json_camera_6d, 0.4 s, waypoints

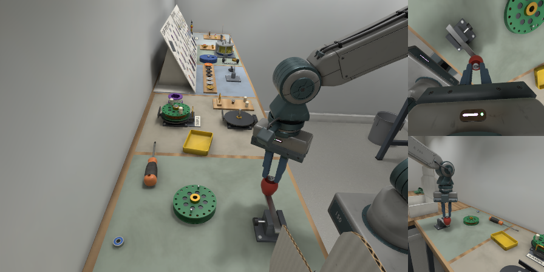R 156 87 586, -4 83 55, -83 -33 44, 18. Camera 1348, 6 -83 -55
{"arm": {"position": [0.156, 0.087, 0.586], "rotation": [-0.553, 0.437, -0.709, -0.832, -0.334, 0.443], "gripper": 0.018}}

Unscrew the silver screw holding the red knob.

{"arm": {"position": [0.156, 0.086, 0.586], "rotation": [-0.966, 0.103, -0.238, -0.256, -0.536, 0.805], "gripper": 0.018}}
